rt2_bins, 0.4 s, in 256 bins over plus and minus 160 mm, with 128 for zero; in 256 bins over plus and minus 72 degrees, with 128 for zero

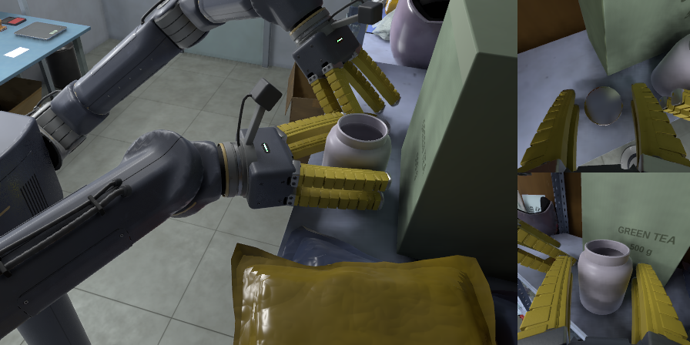R 763 -41 1568, 87 49 -5, 49 -87 -1, 96. L 776 87 1544, 70 -26 -67, -34 -94 0, 86. Camera 733 -470 1888, -18 74 -65, 96 26 3

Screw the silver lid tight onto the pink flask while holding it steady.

0 128 128 128 128 128 128 120 128 127 128 128 128 128 143
